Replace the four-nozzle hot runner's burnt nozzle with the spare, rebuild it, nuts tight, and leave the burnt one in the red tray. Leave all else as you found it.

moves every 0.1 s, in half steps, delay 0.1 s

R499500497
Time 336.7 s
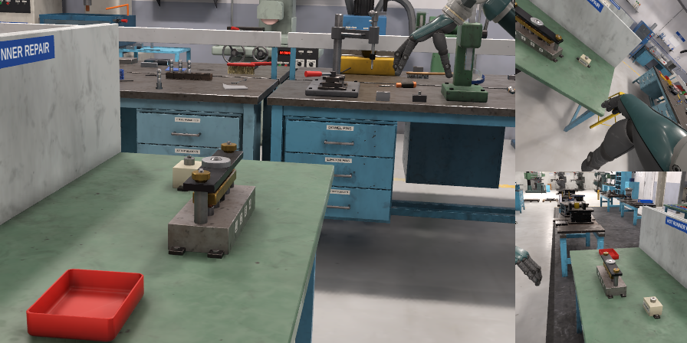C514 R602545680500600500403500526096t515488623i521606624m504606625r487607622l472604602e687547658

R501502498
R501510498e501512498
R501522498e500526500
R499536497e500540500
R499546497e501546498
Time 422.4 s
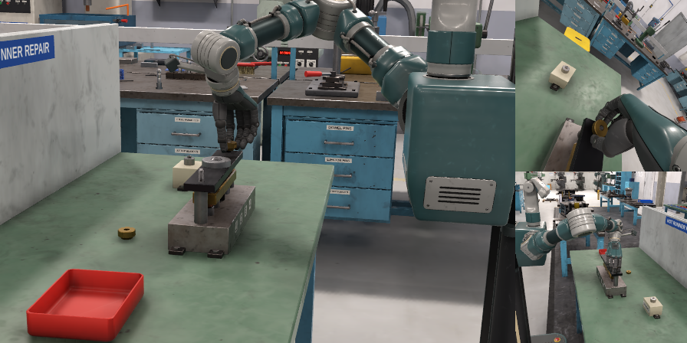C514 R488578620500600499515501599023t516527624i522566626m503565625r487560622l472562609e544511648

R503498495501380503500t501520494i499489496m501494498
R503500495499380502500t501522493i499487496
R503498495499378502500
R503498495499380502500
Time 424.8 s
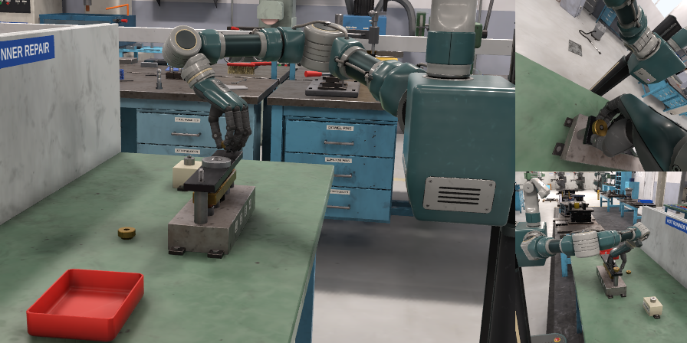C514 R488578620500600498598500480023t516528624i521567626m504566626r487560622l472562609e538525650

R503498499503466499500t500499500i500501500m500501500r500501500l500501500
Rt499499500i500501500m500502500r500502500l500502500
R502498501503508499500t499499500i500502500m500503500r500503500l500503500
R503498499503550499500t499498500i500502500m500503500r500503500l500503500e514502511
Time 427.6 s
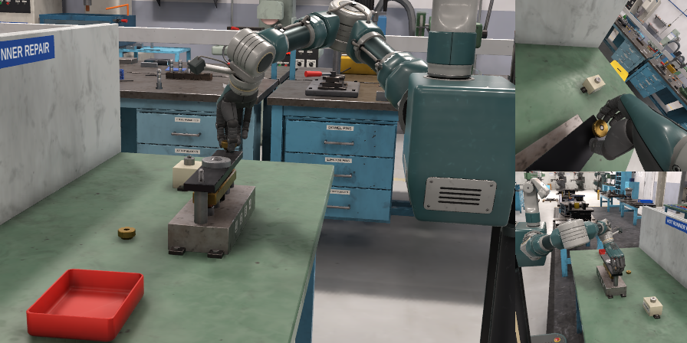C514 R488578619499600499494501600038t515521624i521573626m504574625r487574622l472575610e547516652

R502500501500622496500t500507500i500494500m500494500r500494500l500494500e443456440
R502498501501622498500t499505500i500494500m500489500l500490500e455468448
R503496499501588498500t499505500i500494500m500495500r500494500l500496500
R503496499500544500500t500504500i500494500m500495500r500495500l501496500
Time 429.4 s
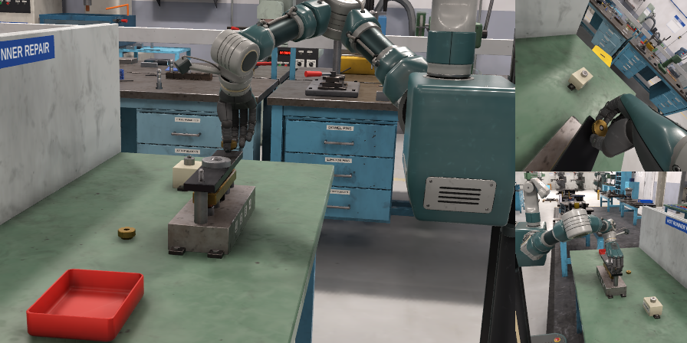C514 R488578620500600499481501598023t517528624i522566625m504566625r487561622l473563610e553513654

R504498493501378503500
R505498496501380503500t499519494
R505498496501384503500
R505498496498390503500
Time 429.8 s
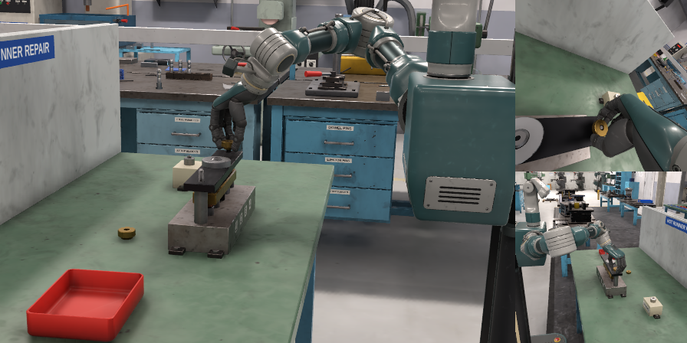C514 R489578620501600500415501553023t517528624i522567625m504566625r487561622l473563610e572528665

R505498496498394503500
R504498498498398503500
R503498499499400502500
R503498499499402502500
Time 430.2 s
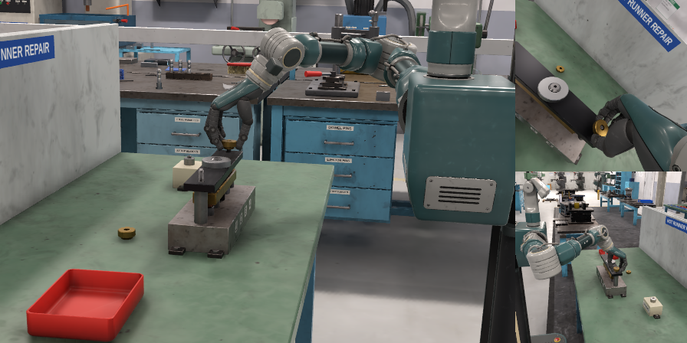C514 R489578620500600500401500483023t515529624i522567625m504567625r487561622l473563610e583539668

R503498499499402502500
R502498501499402502500e469506500
R502498501499396502500
R502498501499390502500
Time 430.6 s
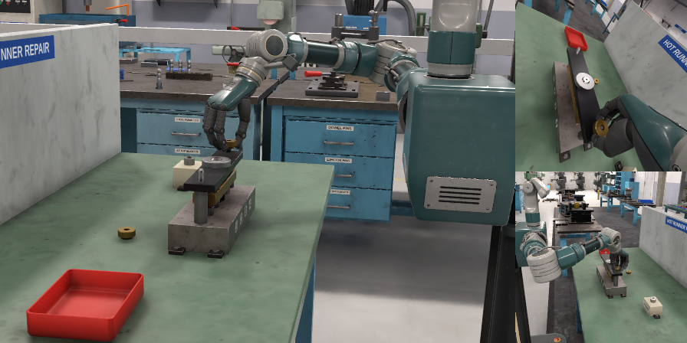C514 R489578620500600500434500425023t515529624i522567625m504567625r487561622l473563610e577540668

R500498500499384502500
R501498498500380500500
R501500498500380500500
R501500498502380501500e400482463
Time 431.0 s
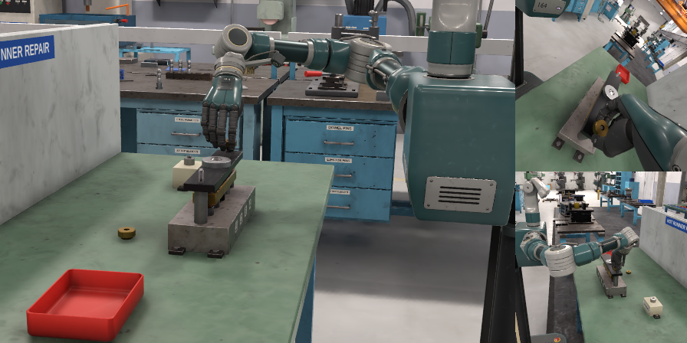C514 R489578620500600499509499400023t515529624i522566625m504567625r487561622l473563610e559537664

R501500498501380503500e406476457
R501498498501380503500
R501498498502382501500e427474454
R499498497502388501500e443440448
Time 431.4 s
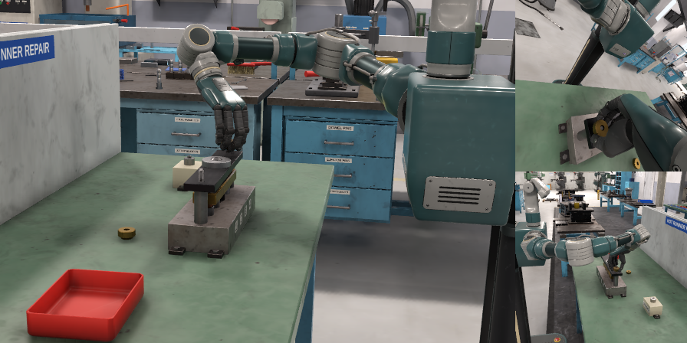C514 R489578620499600499579500439023t515529624i522566625m504567625r487561622l473563610e542533656

R499496497502392501500e460414444
R501496498503390502500e473412445
R503498499503394502500e484434457
R503492499502430501500
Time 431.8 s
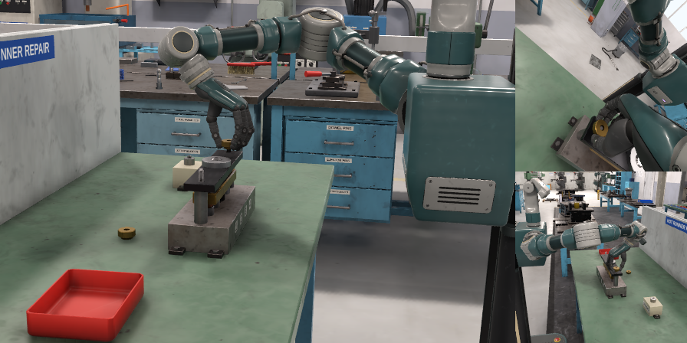C514 R488577620500600499599500510023t515528624i522566625m504567625r487561622l473563610e536517645

R503484499e501476487
R502470501e507466485
R503460499e510458480
R503468499e506474487
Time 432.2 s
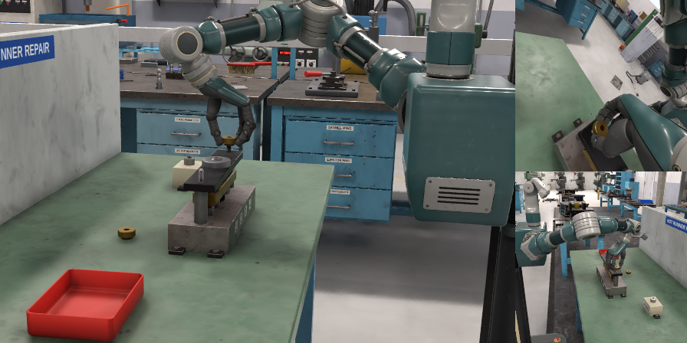C514 R488574620500600499595500531023t515528624i522566625m504567625r487561622l473563610e537510642

Rt501515495i499490497e502492494
Rt501512497i499491498m501494498
Rt501515496i499490498m501493498
R502498497t502518495i499489497m501492497
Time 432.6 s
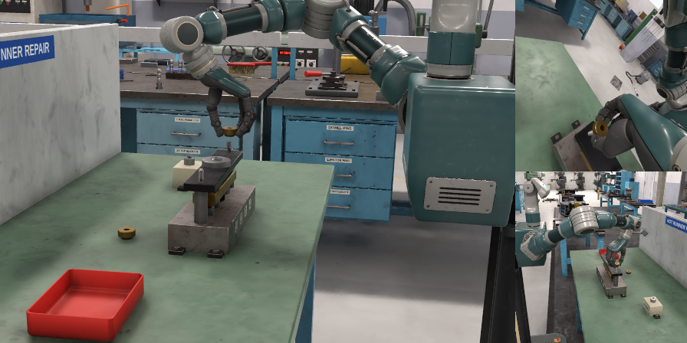C514 R488571621500600499595500530023t515528624i522566625m504567625r487561622l473563610e537509641

R502496497t502520494i499488496
R502496497
R490494496500506500500
R474490496500516500500e480494480
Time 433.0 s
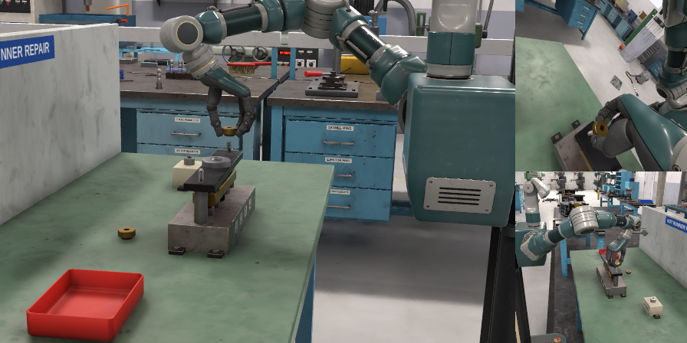C514 R488571620500600499595500530023t515528624i522566625m504566625r487561622l473563610e537509641

R457498497500544500500e467504474
R446512496502576501500e459532486
R443526500500602500500e462572512
R448530500500610500500e475576525
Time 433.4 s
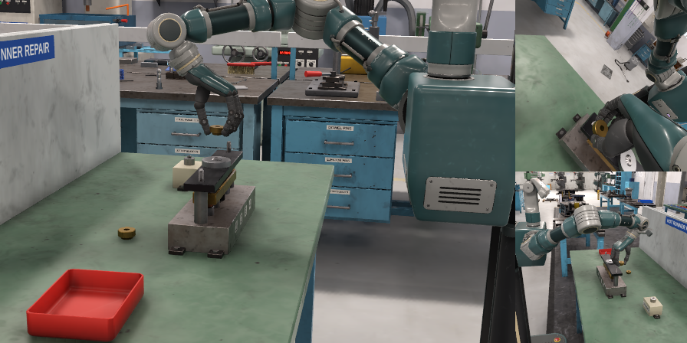C514 R479572620500600500600500494023t515528624i522566625m504566625r487561622l473563610e530515638

R457532501500614500500e493570533
R460530496500614500500e509560539
R460532496500614500500e526556545
R460534496500614500500e536550548
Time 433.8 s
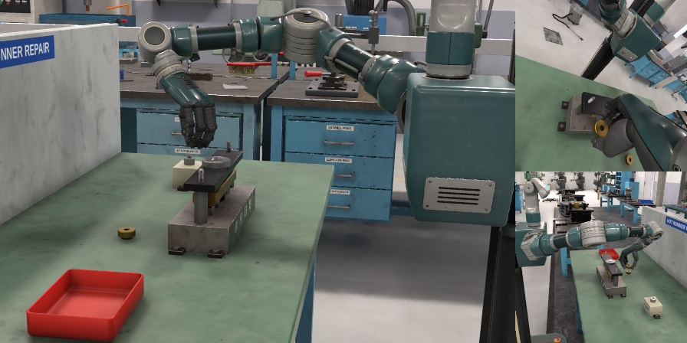C514 R470578620500600500567500425023t515528624i522566625m504566625r487561622l473563610e531527646

R463536498500612500500e550548553
R463538498499612502500
R465538499499614502500
R467538496499614502500e561506538
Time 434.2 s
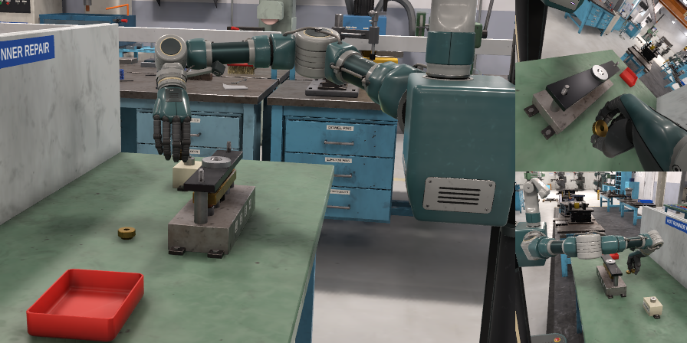C514 R462586620501600500495500400023t515528624i522566625m504566625r487561622l473563610e541534655

R472538496499610502500e557492529
R474540496501604503500e541480517
R479538496501594503500e526470504
R483534494501580503500
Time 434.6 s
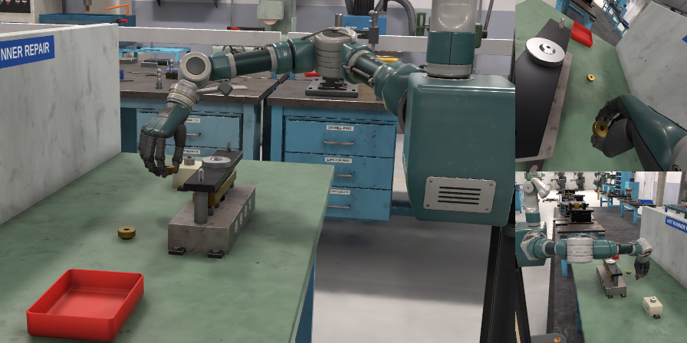C514 R456595620501600500429501430023t515528624i522566625m504566625r487561622l473563610e549530659

R487530494501568503500
R489530495499560502500e486466482
R492540495500552500500e479484484
R494554494500544500500e475512491
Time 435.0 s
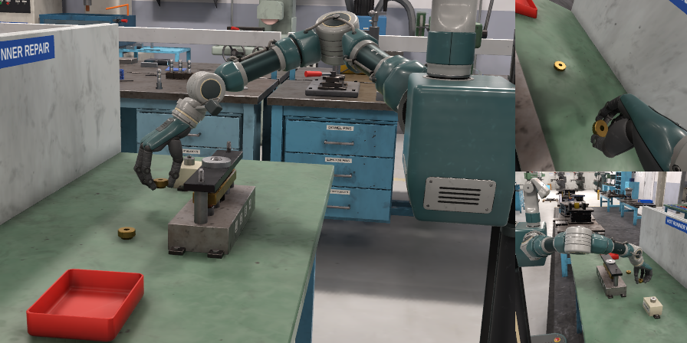C514 R452602620500600499405500469023t515528624i522566625m504566625r487561622l473563610e546523655

R496550495500530500500t501518495i499489497e481522497
R499532497t501516496i499491498m500493498e489526503
R501512498t500507498i499496499m500497499e498514503
Rt500499500i500500499m501500500e501508503
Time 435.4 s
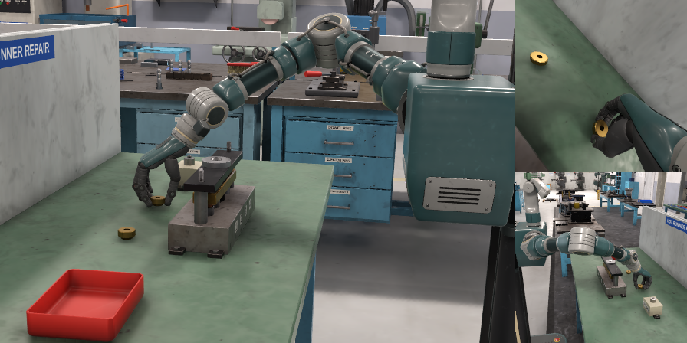C514 R451610620500600499401500486023t515528624i522566626m504566625r487561622l473563610e544527655

Ri500501500m500501500r500501500l500501500
Rt500499500i500502500m500502500r500502500l500502500
Rt500498500i500502500m500503500r500503500l500503500
Rt500496500i500504500m500504500r500505500l500505500
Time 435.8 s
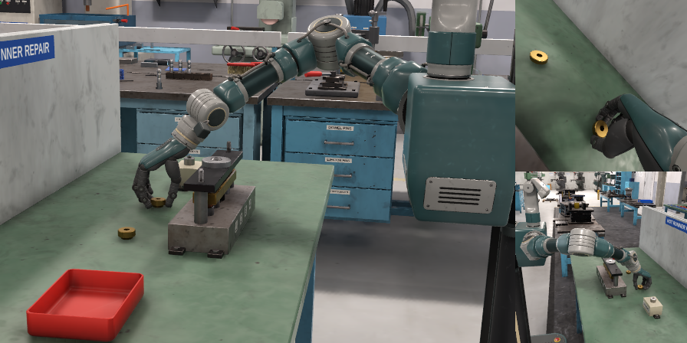C514 R451610620500600499401500486027t515526624i522568625m504568625r487562622l473564610e544527655

Rt500490500i500508500m500510500r500514500l500514500
Rt500490500m500510500r500511500l500512500
Rt500491500i499506500m500509500r500509500l500508499
Rt500497500
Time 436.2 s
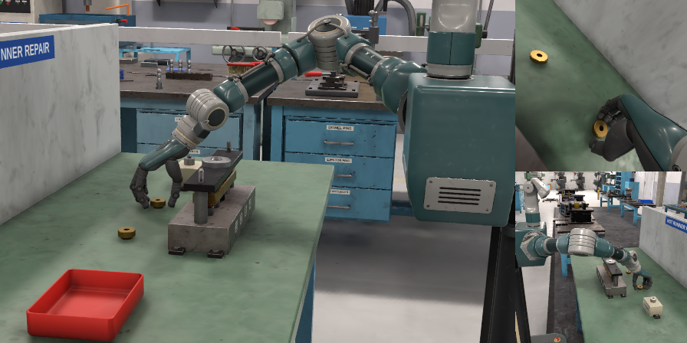C514 R451610620500600499401500486045t515517624i522575625m504577625r487574622l473577610e544527655

Rt500501500
Rt500503500m500504500
Rt500503500i500499500m500501500
Rt500510499i500495500m500497500
Rt501517498i500491499m500494500
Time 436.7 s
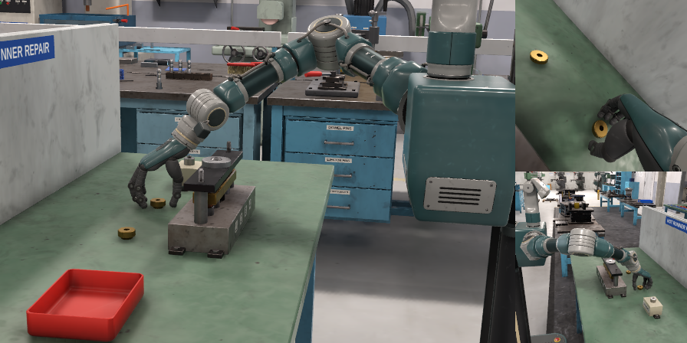C514 R451610620500600499401500486044t515519624i521576625m504581625r487577622l473579609e544527655

Rt501520496i500490498m500493499
Rt499492501i500504500m500497500
Rt499485502i500508501
Rt499484502i500508501m500501501
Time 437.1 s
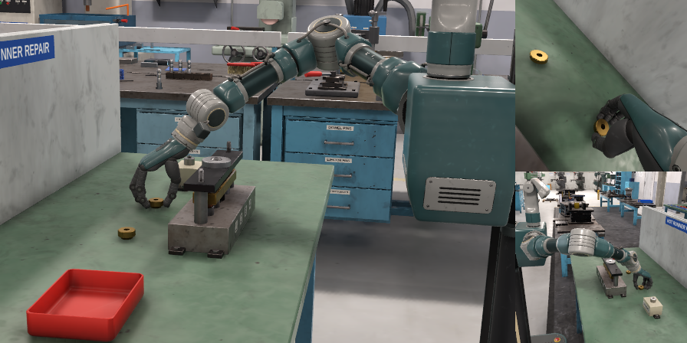C514 R451610620500600499401500486037t515522624i521575625m504576625r487577622l473579609e544527655

Rt500490501m500502501r500501500l500502500
Rt500487500i500507500m500507500r500507500l500507500
Rt500488499i500505500m500508500
Rt500492499m500508500
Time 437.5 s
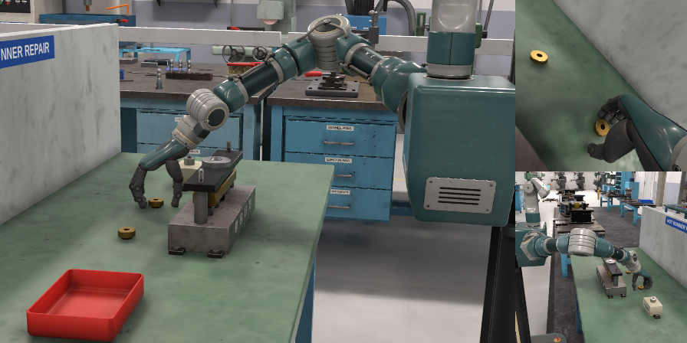C514 R451610620500600499401500486059t515508624i521582625m504581625r487582622l473585609e544527655

Rt500501500m500506500
R502500497t500505500
hold
hold
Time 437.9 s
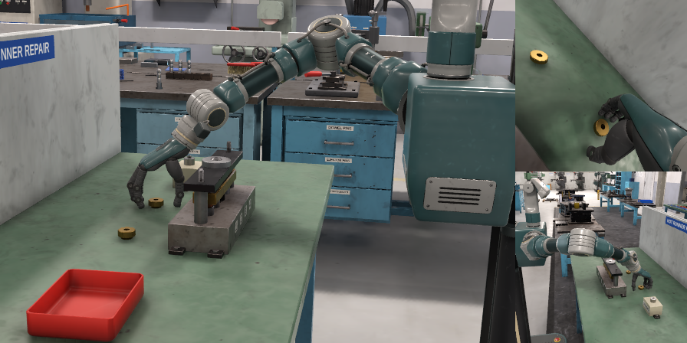C514 R451610620500600499401500486059t515510624i521583625m504586625r487584622l473585609e544527655

Rm500500501
hold
Rm500499501
hold
R501484498m500498500e507508507
R502460497t500499500i500502500m500499500r500501500l500502500e515518514
R507428493500504500500t500495501i500505500m500504500r500505500l500503500e528518520
R513406487500506500500i500505500m500504500e532516520
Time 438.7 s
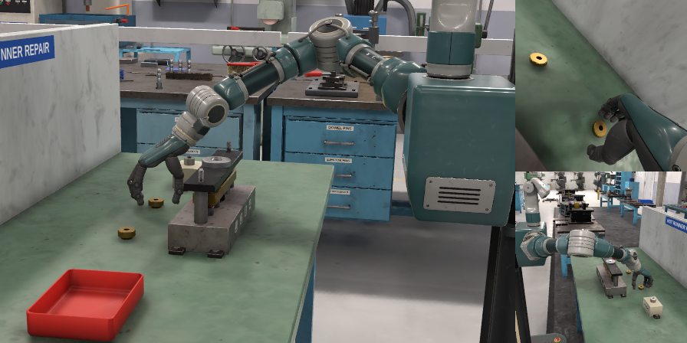C514 R451605620500600499401500486060t515509624i521584625m504584626r487584622l472587609e547529657

R527398472500512500500t500497500e531500515
R543400458500516500500
R558410442501520498500
R566420433501520498500
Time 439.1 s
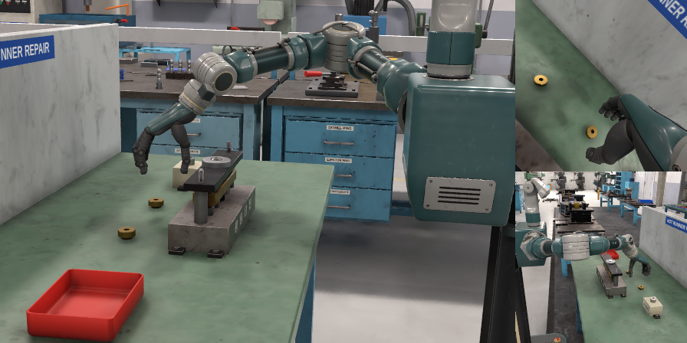C514 R457586614499600499400499496068t515505624i521588625m504588626r487589622l472588609e553527659

R573434425501520498500
R577446423500520500500e510458488
R577458423498518499500e507458485
R574466424499516497500e498458480
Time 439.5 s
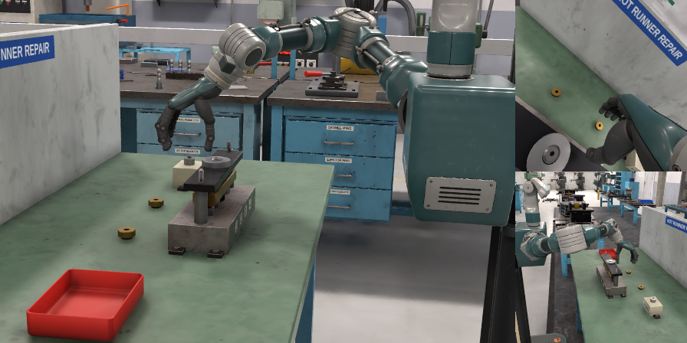C514 R472573600499600500401499510068t515505624i521588625m504588626r487589622l472588609e555518657

R561478437499510497500e495468482
R546490453501506498500
R526498474
R513500487
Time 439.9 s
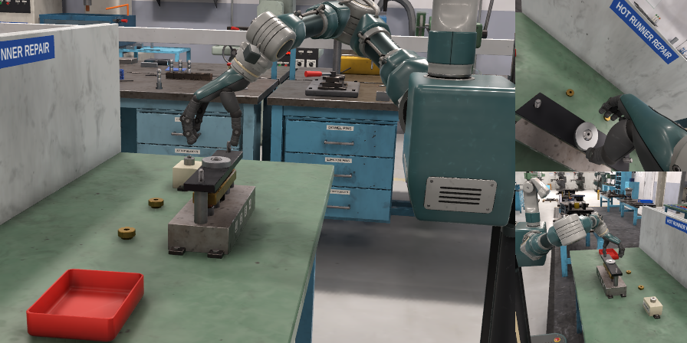C514 R483569589499600500401499517068t515505624i521588625m504588626r487589622l472588609e554513654

hold
hold
hold
R501518498
R503536499t500502500i500498500m500498500r500498500
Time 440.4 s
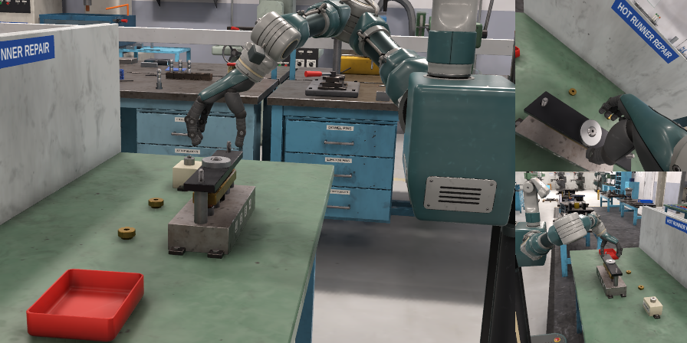C514 R484570588500600500401500517068t515505624i521588625m504588626r487589622l472588609e554513654

R503548499t500506500
R503546499t500502500
R502530497
hold
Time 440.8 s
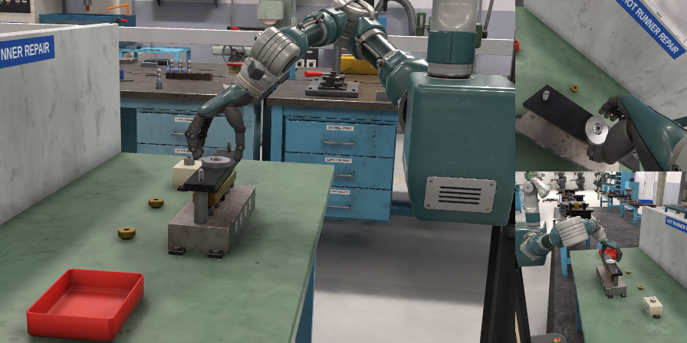C514 R484579589500600499401500517062t515509624i521586625m504586626r487587622l472588609e552517655

hold
Rt500503500i500497500m500497500r500498500l500496500
Rt500509500i500492500m500491500r500492500l500491500
Rt500512500i500488500m500488500r500488500l500489500
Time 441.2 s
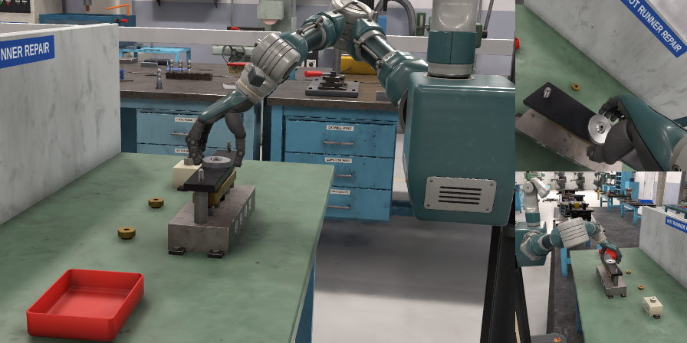C514 R484579589500600499401500517056t515511624i521583625m504583626r487584622l473583609e552517655

Rt500504500i500498500m500499500r500494500l500496500
Rt501510499i500496500m500499499
Rt502522496i500491499m500496498
Rt502526494i499487498m500493498
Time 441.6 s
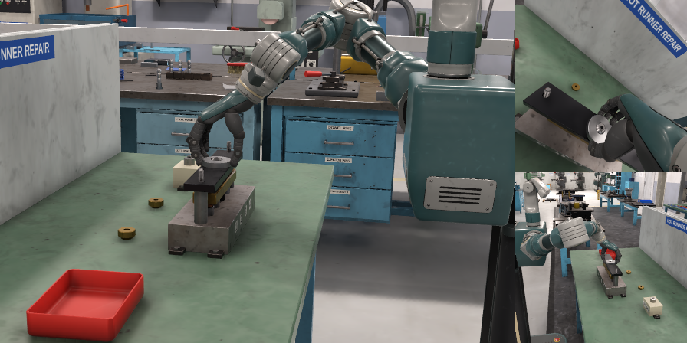C514 R484579589500600500401500517047t515518624i521580626m504581625r487578622l473579609e552517655

Ri499486498
Rt501526494i499482497m501488498r500495500l500496500
hold
hold
Rt502527493
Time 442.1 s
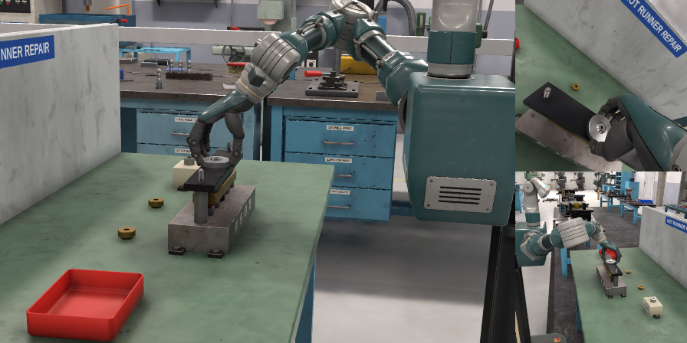C514 R484579589500600499401500517046t515519624i521579626m504580625r487574622l472575609e552517655

R501486498r501496499
R501464498e514486500
R497442489e511474490
R492434471r500499500e495464478
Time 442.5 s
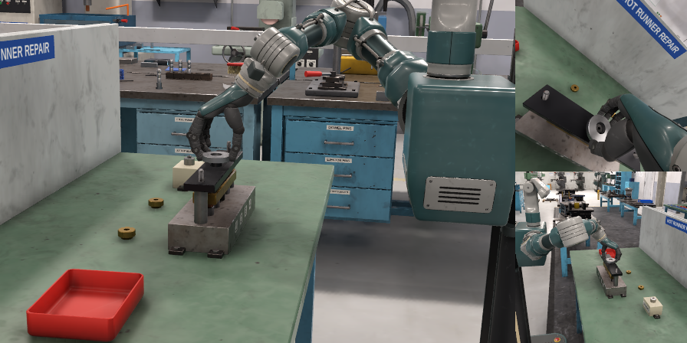C514 R484573588500600499401500517046t515518624i521579626m504580625r488572622l472575609e553514654

R479442444e466456460
R466458415e439452436
R458480393e421456419
R455502387e416468409
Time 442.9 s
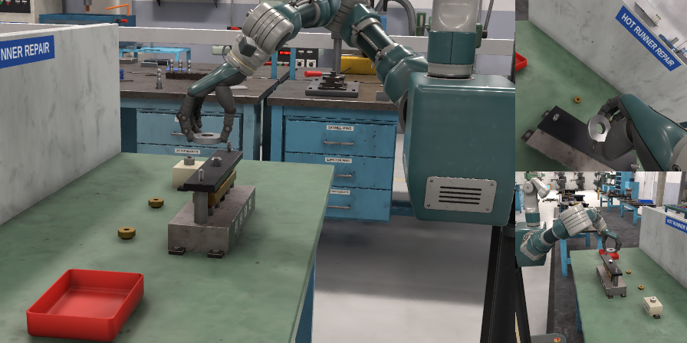C514 R478565574500600500401500517046t515518624i521579626m504580625r487572622l472575609e542505642

R458520391e417480407
R460536394e420494409
R463552401e422508410
R466568408e427522414
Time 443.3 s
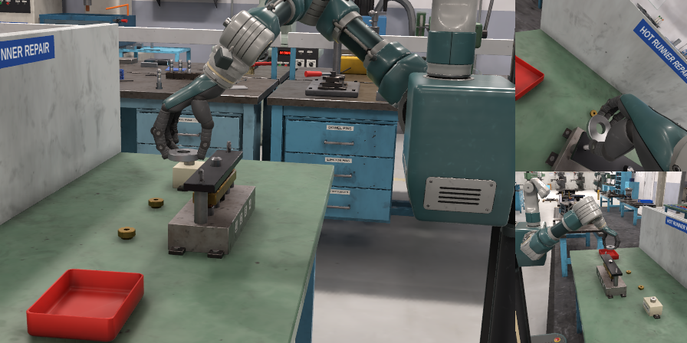C514 R469572552500600500401500517046t515518624i521579626m504580625r487572622l472575609e526503623

R470582420e432534420
R476592433e439544428
R481602448e445552442
R487608461e451558450
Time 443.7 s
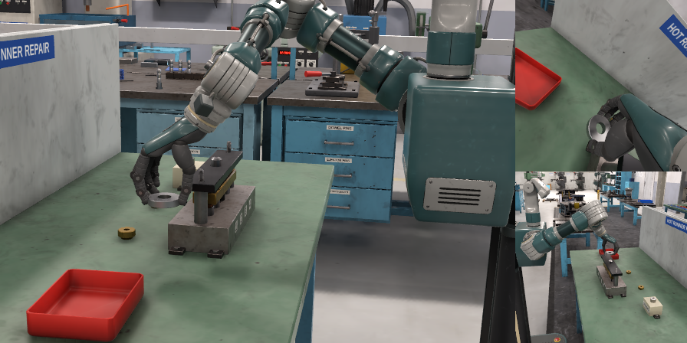C514 R464590538500600499401500517046t515518624i521579626m504580625r487572622l472575609e513510608

R493604474500500500500e455570470
R497588486e463580488
R502562494
R503536499
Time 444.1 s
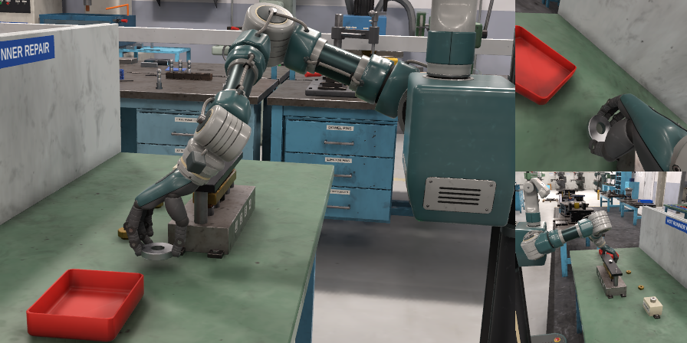C514 R462608535500600499401501517046t515518624i521579626m504580625r487572622l472575609e506524604

R503516499t500514498i499491499m500494499r500499500
Rt501500500i500499500m500499500r500499500
Rt500499500i500501500m500501500r500501500l500501500
Rt500499500i500502500m500502500r500503500l500502500
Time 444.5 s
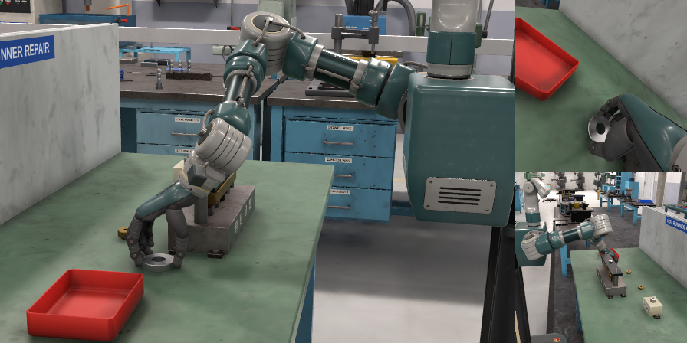C514 R462610535500600499401500517049t516515625i522579626m504580625r487572622l472575609e506525604

Ri500503500m500503500r500504500l500503500
Rt500499500i500504500m500504500r500504500l500504500
Rt500490499i500510499m500510500r500512500l500512500
Rt500487499i500515499m500515500r500515500l501511500
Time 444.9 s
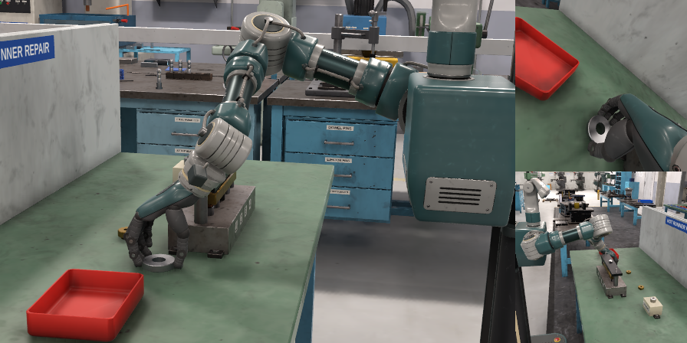C514 R462610535500600499401500517057t515512624i522584625m504584625r487579622l472583610e506525604

Rt500490500i499511500m501515500
Rt500496500i499502500m501512500l500504499
Ri500496501
Ri500496500m500503500
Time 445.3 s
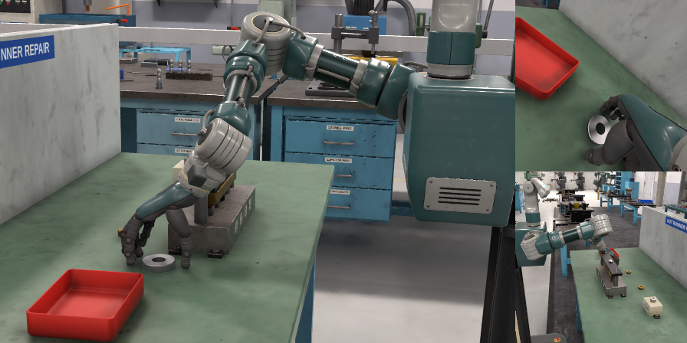C514 R462610535500600499401500517077t515503624i521592625m505599625r487591622l473591608e506525604

Rm500501500
Rm500499501
Rm499498500
Rm499497500
Rm499496500
R501498498m500496501
R501478498m500495501
R501454498t500499500i500501500r500501500l500501500
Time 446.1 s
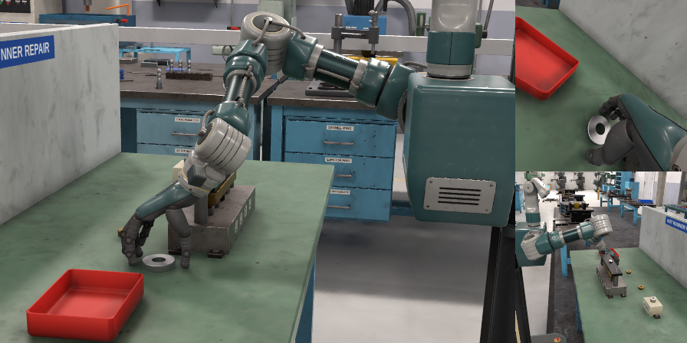C514 R462609535500600499401500517074t515503624i521590625m504594625r487591622l472592608e506525604

R502424501
R506408506500498500500m500499500e527450524
R510398518497494501500m500499499e537446540
R515396533497492501500e546450555
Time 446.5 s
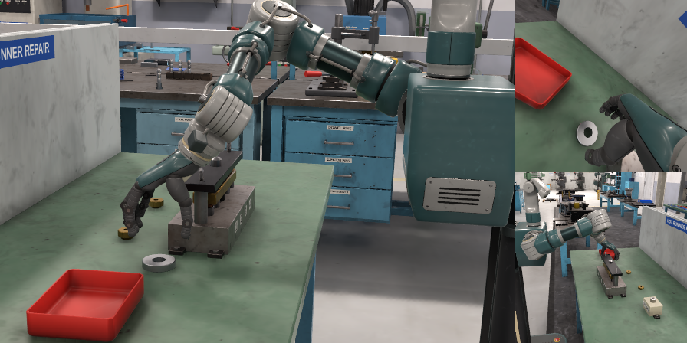C514 R463592537500600499401500515074t515502624i521591625m504592625r487592622l472593608e511516609

R520402551496490500500m500499500e553460574
R526414564496490500500e559470582
R532430577496490500500e566484594
R536446586496490500500e573498598
